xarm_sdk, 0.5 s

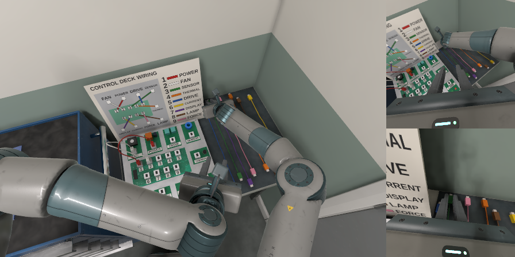R 922 -290 19, 74 20 -64, 25 -97 0, 15. L 525 -272 258, 69 -20 -70, -28 -96 0, 35. Base. Camera 335 -225 805, 49 2 -87, -4 -100 -5
right.set_servo_cartesian([922.3, -289.5, 19.0, -179.8, -49.9, 14.5])
right.set_gripper_position(98)
left.set_servo_cartesian([525.0, -271.8, 258.3, 179.8, -45.8, -16.0])
left.set_gripper_position(231)
base.move(0.0, 0.0, 0.0)

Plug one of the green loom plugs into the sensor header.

right.set_servo_cartesian([874.4, -301.6, 89.1, -180.0, -44.8, 13.5])
right.set_gripper_position(3)
left.set_servo_cartesian([524.8, -271.8, 258.3, 179.8, -45.8, -16.1])
base.move(-0.1, 0.1, 0.0)
